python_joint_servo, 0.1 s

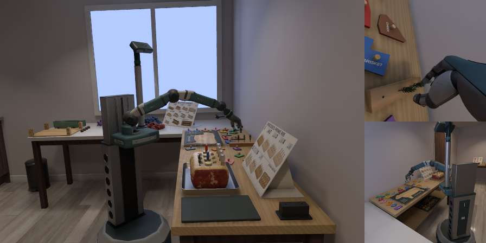R joints -52 58 53 27 -34, 549 611 111, 37 -8 -93, 21 98 0, 17, tips 15 24 124, 15 69 126, 6 44 74. Torso joints 605. Base. Camera 1600 -1006 559, -70 69 -19, 71 71 -3
arm.servo_j([-0.904, 1.008, 0.918, 0.478, -0.588])
arm.gripper.move(0.017)
arm.move_thumb(0.015, 0.024, 0.124)
arm.move_index(0.015, 0.069, 0.126)
arm.move_middle(0.006, 0.044, 0.074)
torso.move(0.605)
base.move(0.000, 0.000, 0.000)

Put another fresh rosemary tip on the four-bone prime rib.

arm.servo_j([-0.904, 1.032, 0.931, 0.440, -0.588])
arm.gripper.move(0.018)
arm.move_middle(0.006, 0.043, 0.073)
